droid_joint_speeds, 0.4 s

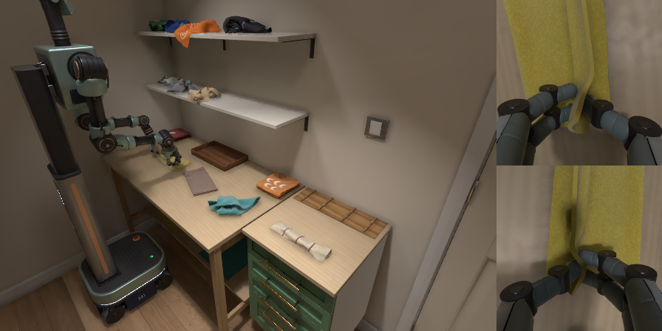R joints -8 -11 89 9 -64 -14, 428 -96 36, 28 31 -91, 94 9 33, 0, tips 0 -5 142, 12 7 145, -12 7 145. L joints -3 -9 85 8 -69 -19, 442 115 35, 22 -28 -94, -93 23 -28, 0, tips 0 8 143, 12 -10 145, -12 -7 144. Torso joints 878. Base. Camera -255 -1495 816, 60 65 -48, 72 -69 -3

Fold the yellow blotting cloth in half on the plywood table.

[0.08, -0.01, 0.12, -0.03, -0.19, 0.05, 1.00, 0.000, 0.000, 0.000, 0.000, 0.000, 0.000, 0.000, 0.000, 0.000, 0.08, -0.02, 0.11, -0.03, -0.19, 0.04, 1.00, 0.000, 0.000, 0.000, 0.000, 0.000, 0.000, 0.000, 0.000, 0.000, 0.000, 0.000, 0.000, 0.000]
